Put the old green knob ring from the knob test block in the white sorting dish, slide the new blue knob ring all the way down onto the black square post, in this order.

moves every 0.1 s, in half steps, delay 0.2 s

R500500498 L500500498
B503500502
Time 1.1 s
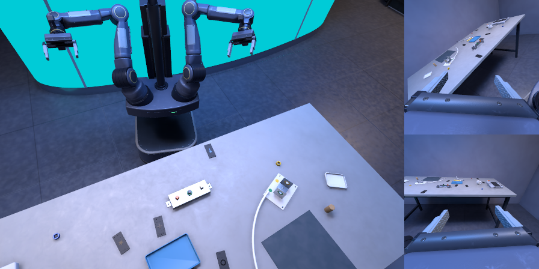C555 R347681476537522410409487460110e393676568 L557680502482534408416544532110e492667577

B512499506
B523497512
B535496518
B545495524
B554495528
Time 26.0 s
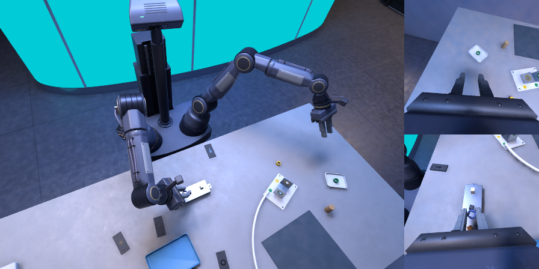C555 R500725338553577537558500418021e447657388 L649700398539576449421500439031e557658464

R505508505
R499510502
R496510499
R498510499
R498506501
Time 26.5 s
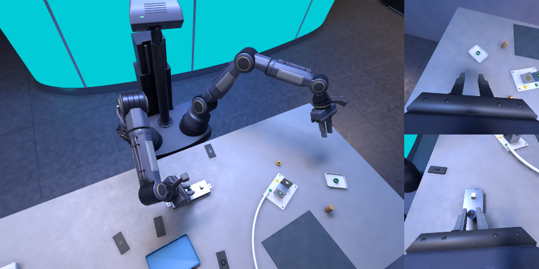C555 R503727340553576537558500418021e448657388 L649700398539576449421500439031e557658464

hold
hold
hold
R498508499
R498516499
R498518501
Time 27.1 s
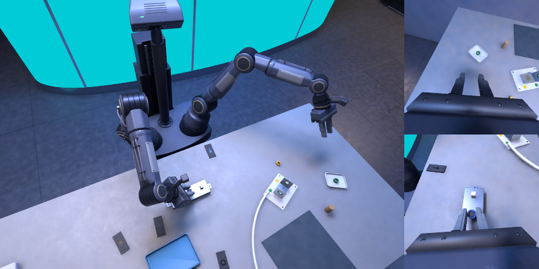C555 R503728340553577537558500418021e449657388 L649700398539576449421500439031e557658464

R498512501
R498506501
hold
L498498501
hold
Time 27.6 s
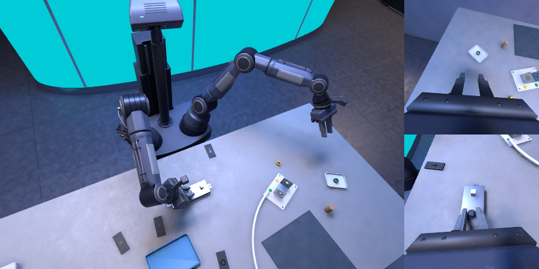C555 R503731340553576537558500418021e449657387 L649700398539576449421500439031e557658464

R498502499500500500517
hold
R498500499
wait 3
R498494501
R498484501e505498505
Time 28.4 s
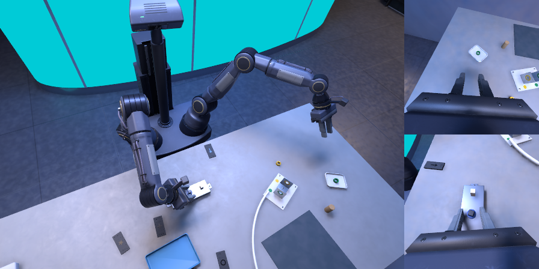C555 R503732339553576537558500418038e449658387 L649700398539576449421500439031e557658464

R498472501
R496456501
R489442495500500500532
R475434487
R463432477
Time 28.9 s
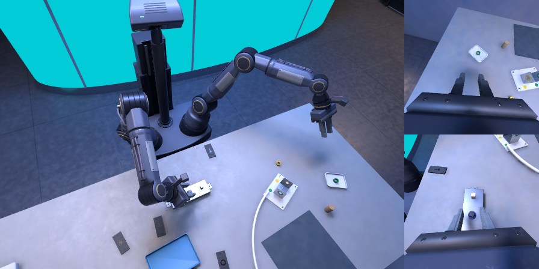C555 R502723339553577537558500418038e447656389 L649700398539576449421500439031e557658464

R451430468
R446432464
R451442468
R459454474
R472466482
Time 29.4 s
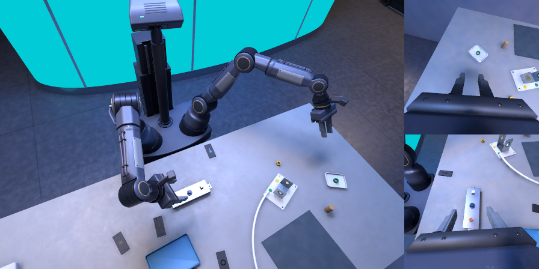C555 R491706331553577537558500418070e442656385 L649700398539576449421500439031e557658464

R482480491
R492490498
hold
hold
R498500499
